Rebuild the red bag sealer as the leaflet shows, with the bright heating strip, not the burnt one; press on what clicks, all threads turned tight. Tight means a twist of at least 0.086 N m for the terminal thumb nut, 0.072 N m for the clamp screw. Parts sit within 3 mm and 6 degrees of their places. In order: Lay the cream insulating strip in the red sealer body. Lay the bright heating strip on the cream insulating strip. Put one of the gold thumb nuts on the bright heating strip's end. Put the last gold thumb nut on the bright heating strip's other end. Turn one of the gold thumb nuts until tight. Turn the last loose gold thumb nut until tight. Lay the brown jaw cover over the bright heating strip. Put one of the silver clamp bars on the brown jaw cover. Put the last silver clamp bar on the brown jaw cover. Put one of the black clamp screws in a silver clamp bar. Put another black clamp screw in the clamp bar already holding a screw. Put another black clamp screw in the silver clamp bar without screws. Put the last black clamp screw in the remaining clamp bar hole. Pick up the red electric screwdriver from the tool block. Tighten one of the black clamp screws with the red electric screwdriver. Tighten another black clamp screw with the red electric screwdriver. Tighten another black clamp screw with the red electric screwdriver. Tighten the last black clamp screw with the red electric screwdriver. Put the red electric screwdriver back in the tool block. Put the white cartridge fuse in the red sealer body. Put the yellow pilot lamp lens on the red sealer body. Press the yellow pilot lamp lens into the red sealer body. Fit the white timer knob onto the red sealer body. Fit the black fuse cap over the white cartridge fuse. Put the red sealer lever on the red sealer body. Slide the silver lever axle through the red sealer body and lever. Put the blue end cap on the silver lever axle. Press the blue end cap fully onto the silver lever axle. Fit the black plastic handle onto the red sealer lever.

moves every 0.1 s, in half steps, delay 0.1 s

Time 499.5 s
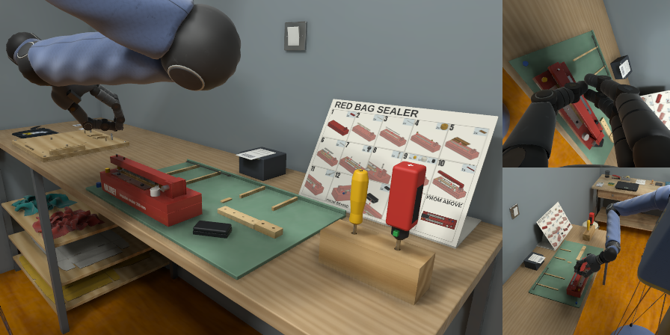C517 R405542507549571550582443501000t500492676i515506678m485506678e476495399

R473498503513528518500e481522515
R475496503512526517500
R477496504512526517500
R477498502511526515500
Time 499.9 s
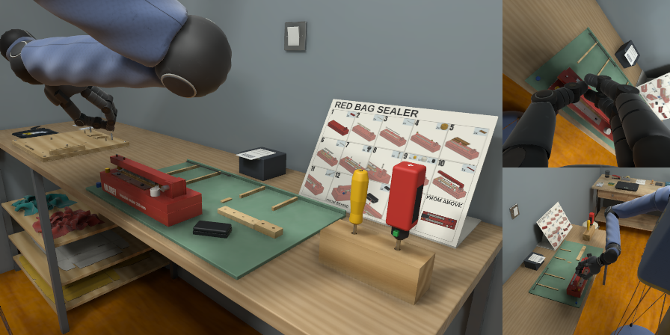C517 R400542507549574547587456478000t500492676i515506678m485506678e473498404

R478498501510524513500
R481498502509522511500
R481498502509520511500
R483496501508518512500
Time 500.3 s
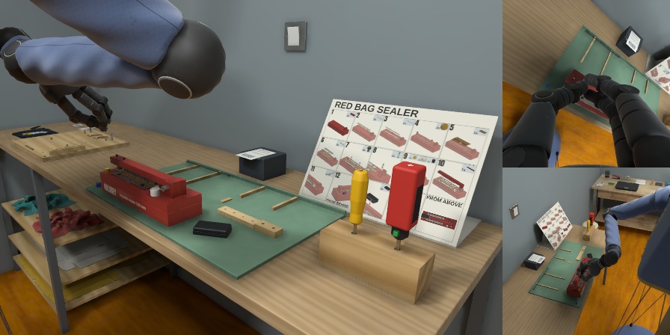C517 R396542507549575544586467461000t500492676i515506678m485506678e471499409

R483496501507516510500
R483498501506514508500
R485498500505512506500
R487498499504510505500
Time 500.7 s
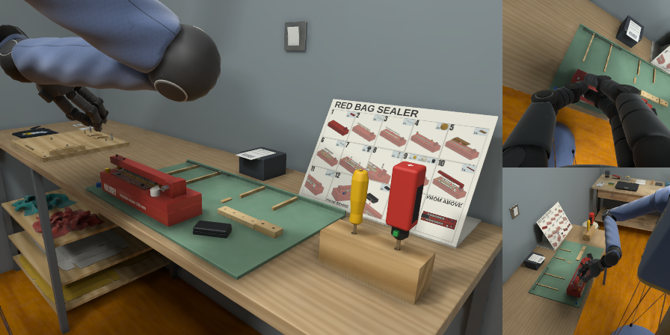C517 R394542507548576543583475450000t500492676i515506678m485506678e468500412

R491498500504508505500
R492498501502508504500
R494498501502506504500
hold
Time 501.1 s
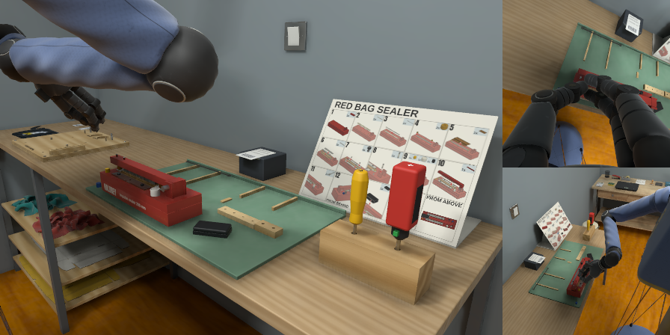C517 R392542507548577542581479445000t500492676i515506678m485506678e467501413

R496498500
hold
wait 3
R495496504500496496500
R492490510499488492500
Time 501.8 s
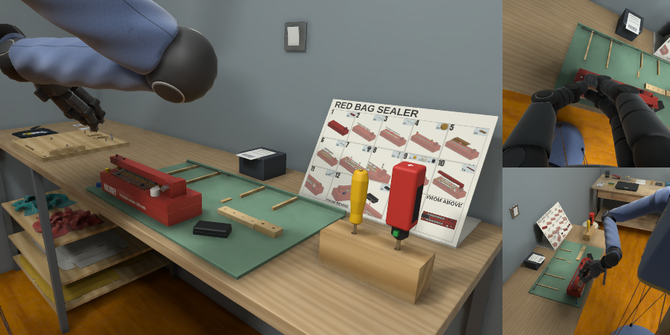C517 R392542507548577542581479445000t500492676i515506678m485506678e468500414

R489486518497480488500
R485482524494472483500
R483476530495466478500
R478474534494460472500
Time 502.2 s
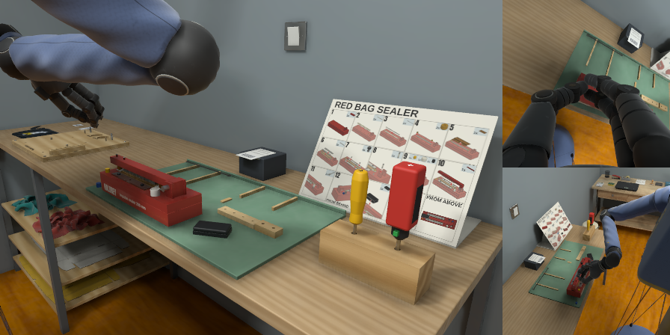C517 R390538512549573548586468460000t500492676i515506678m485506678e469496419

R473472538491452467500
R468470541490446463500e507470525
R463470539487442457500e507468525
R457470537485438452500e509456533
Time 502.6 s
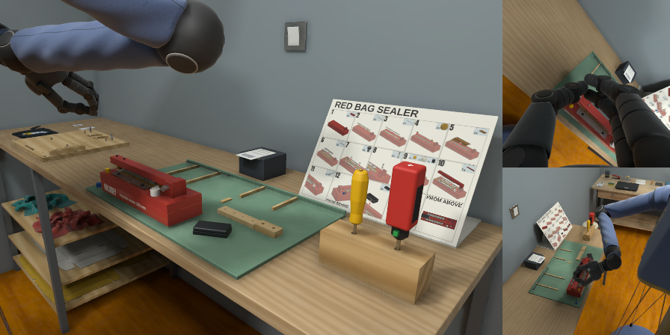C517 R384533520547563561582444495000t500492676i515506678m485506678e470487428

R453472537483434448500
R449478534481430443500
R449484527481430438500
R450490520480428432500e506436541
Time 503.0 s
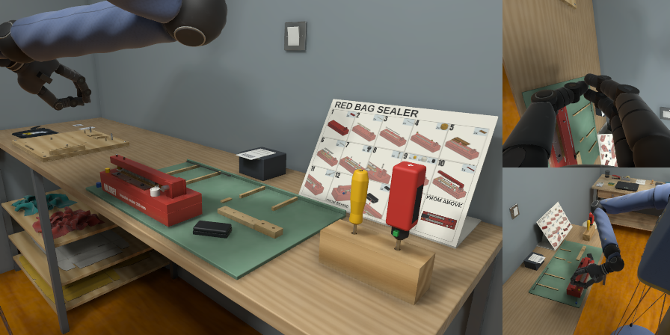C517 R374527528538554575544418537000t500492676i515506678m485506678e471472440

R451496513477428429500e503440536
R454504505476428427500e501442532
R462510499478430427500e498438529
R473518493476432423500e495436528
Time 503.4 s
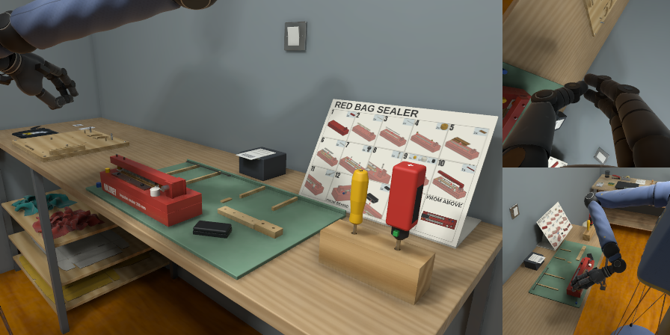C517 R364527531522549584471421554000t500492676i515506678m485506678e469454453

R479522488474434422500e502444523
R492526482474436424500e498444514
R504528479474438424500e494442520
R514528478474440424500e492446517
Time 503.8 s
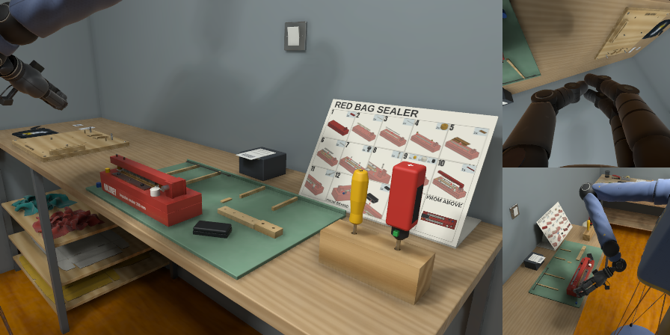C517 R361532527511554584412466533000t500492676i515506678m485506678e465436463

R526528475474446428500e495454513
R533526476474450433500e492458512
R540520477476456436500e489458514
R546516479477460440500e485454516
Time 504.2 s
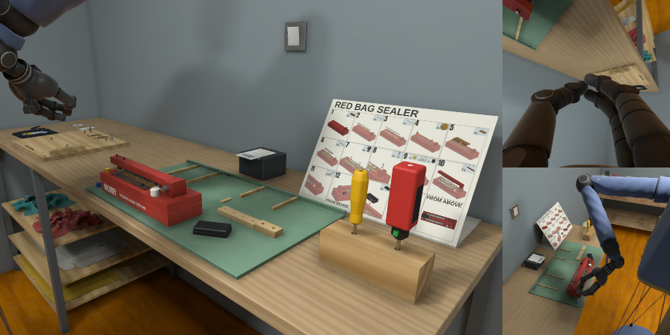C517 R367538522509562578402521495000t500492676i515506678m485506678e461424468

R546512481480464445500e483456516
R545508484480468452500e483456512
R542504486484474459500e487462515
R534500489486480465500e486466513
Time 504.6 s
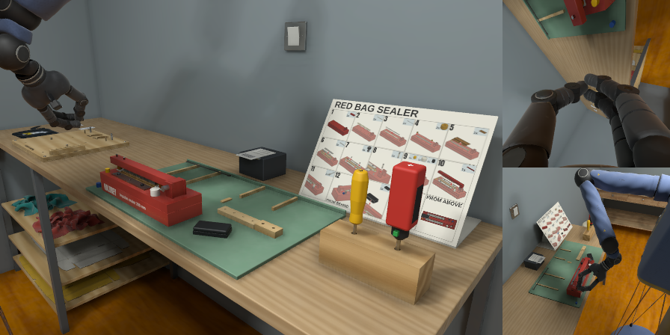C517 R378541518515568572423553465000t500492676i515506678m485506678e458414471

R527498492488484473500e488472512
R520498495491488480500e493482508
R511500495494494487500e493492503
R504494500497498493500e496492502
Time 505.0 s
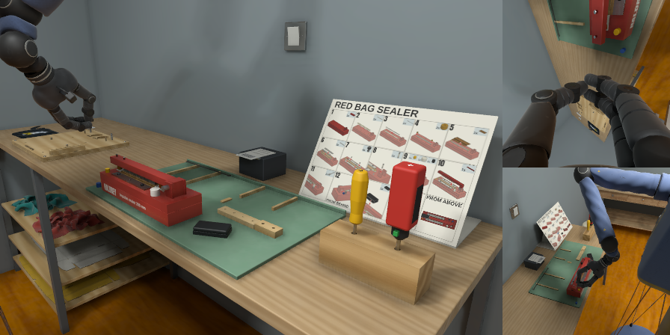C517 R384542516519570569439563452000t500492676i515506678m485506678e455410473

R498498501e502500499
Re503500497
hold
hold
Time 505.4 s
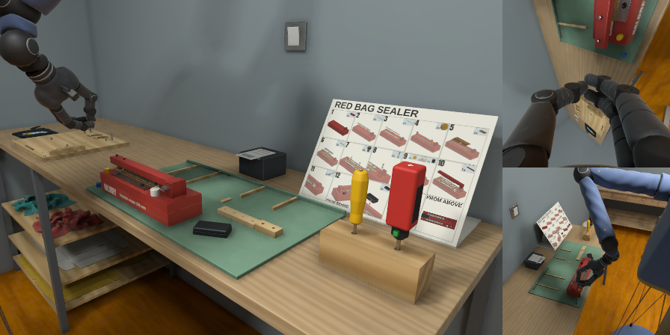C517 R385541516520571568440564451000t500492676i515506678m485506678e454410474

hold
R494498501
R489498500502498499500
R486498502501496497500e512516488
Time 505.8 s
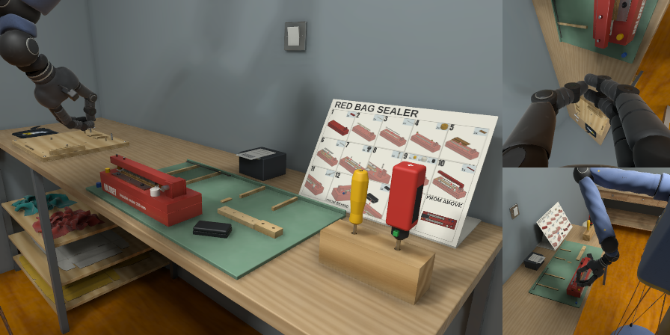C517 R384541516520570568441564451000t500492676i515506678m485506678e454410474

R482498504501494497500e518520485
R478498505501492497500e518516485
R474498505500490496500e514520487
R470496507502488495500e516526486
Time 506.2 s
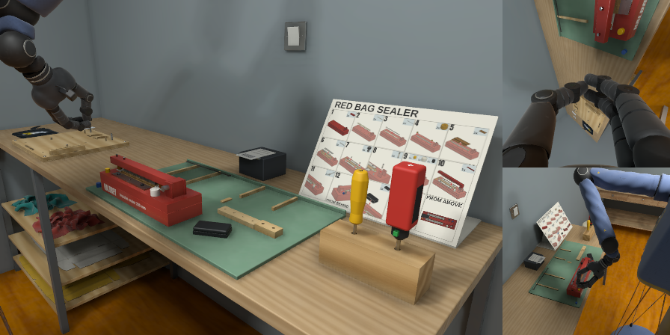C517 R380541517517569570446566448000t500492676i515506678m485506678e456414473

R467496509502488495500e518532485
R465494509503488492500e516540486
R463492510503486492500e519538483
R460496509503484492500e520540480
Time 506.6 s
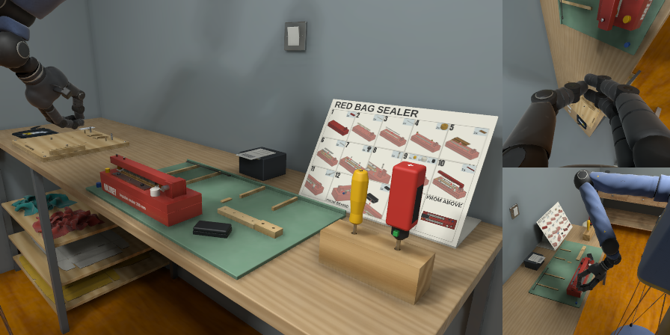C517 R374541519514568572454569444000t500492676i515506678m485506678e458423471

R459492512504484489500e517546484
R458486514506484489500e514546483
R457488513506484489500e515548480
R460488514505484487500e515552480
